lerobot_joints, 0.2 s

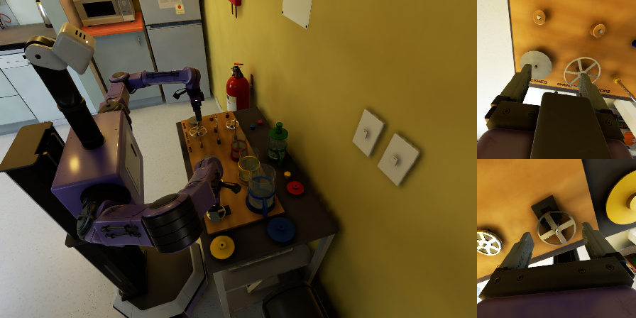R joints 133 37 45 130 89 68 71, 368 -134 38, 0 -1 -100, -25 -97 1, 85. L joints 95 92 90 115 -49 -116 62, 406 435 89, 0 -1 -100, 1 -100 1, 85. Torso joints 666. Base. Camera 322 -675 818, 18 69 -70, 96 -29 -3
{"right_j1.pos": 132.6, "right_j2.pos": 36.7, "right_j3.pos": 44.6, "right_j4.pos": 130.1, "right_j5.pos": 89.1, "right_j6.pos": 68.2, "right_j7.pos": 70.6, "right_grip.pos": 91, "left_j1.pos": 95.3, "left_j2.pos": 92.5, "left_j3.pos": 89.8, "left_j4.pos": 115.1, "left_j5.pos": -49.0, "left_j6.pos": -116.1, "left_j7.pos": 62.0, "left_grip.pos": 90, "t1.pos": 665.8, "forward.pos": 0.0, "left.pos": 0.0, "turn_left.pos": 0.0}

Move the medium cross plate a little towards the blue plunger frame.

{"right_j1.pos": 132.5, "right_j2.pos": 36.7, "right_j3.pos": 44.6, "right_j4.pos": 130.0, "right_j5.pos": 89.1, "right_j6.pos": 68.2, "right_j7.pos": 70.5, "right_grip.pos": 91, "left_j1.pos": 94.1, "left_j2.pos": 97.5, "left_j3.pos": 86.5, "left_j4.pos": 113.4, "left_j5.pos": -54.4, "left_j6.pos": -110.6, "left_j7.pos": 52.3, "left_grip.pos": 90, "t1.pos": 665.8, "forward.pos": 0.1, "left.pos": 0.0, "turn_left.pos": 0.0}
